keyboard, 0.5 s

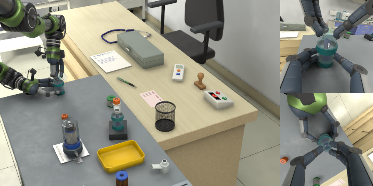R -374 889 1557, 1 100 9, 12 -9 99, 12, tips 0 -15 144, 12 16 146, -12 13 144. L -381 953 1557, 97 21 14, 14 0 -99, 36, tips 0 26 145, 12 -27 147, -12 -27 146. Camera 976, -1 53 85, 100 1 0

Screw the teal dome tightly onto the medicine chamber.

R> a2 f1 w1 e51 x12 thumb 0 5 -2 index 0 -4 -1 middle 0 -4 -1 L> x15
